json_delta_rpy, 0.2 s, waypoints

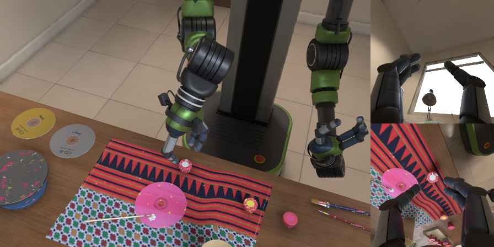R 651 -31 80, -1 1 -100, -91 42 1, 46, tips 0 -32 146, 12 31 146, -12 31 146. L 436 319 93, 9 18 98, 42 -90 12, 47, tips 0 33 146, 12 -31 147, -12 -31 146. Camera 1110 140 702, -64 -24 -73, -36 93 1

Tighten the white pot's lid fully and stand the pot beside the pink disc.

{"right": {"position": {"x": -0.1, "y": 0.3, "z": 64.0}, "rotation": {"roll": -0.1, "pitch": 0.2, "yaw": 0.0}, "grip": 0.37, "thumb": {"thumb_x": 0.0, "thumb_y": -0.1, "thumb_z": 0.0}, "index": {"index_x": 0.0, "index_y": 0.0, "index_z": -0.1}, "middle": {"middle_x": 0.0, "middle_y": 0.3, "middle_z": 0.0}}, "left": {"position": {"x": 0.0, "y": -0.1, "z": 0.0}, "thumb": {"thumb_x": 0.0, "thumb_y": 0.3, "thumb_z": -0.1}, "index": {"index_x": 0.0, "index_y": 0.1, "index_z": -0.1}, "middle": {"middle_x": 0.0, "middle_y": -0.4, "middle_z": 0.3}}}
